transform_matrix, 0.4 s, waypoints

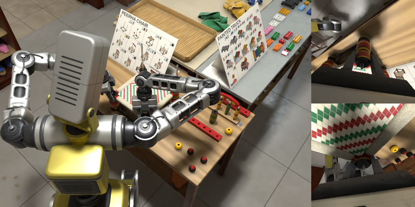R 266 -213 840, -37 -2 -93, 5 -100 1, 41. L 418 -44 839, 1 -23 -97, 100 5 0, 41. Base. Camera -477 -252 1899, 62 -1 -78, -1 -100 0
right matrix: 0.929 0.046 -0.368 0.266 0.040 -0.999 -0.024 -0.213 -0.369 0.008 -0.930 0.840; gripper: 0.041
left matrix: -0.046 0.999 0.009 0.418 0.973 0.047 -0.226 -0.044 -0.226 -0.001 -0.974 0.839; gripper: 0.041
base: 0.000 0.000 0.000

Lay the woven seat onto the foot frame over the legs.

right matrix: 0.928 0.045 -0.370 0.266 0.037 -0.999 -0.028 -0.213 -0.371 0.012 -0.929 0.841; gripper: 0.031
left matrix: -0.046 0.999 0.009 0.418 0.973 0.047 -0.226 -0.044 -0.226 -0.002 -0.974 0.839; gripper: 0.031
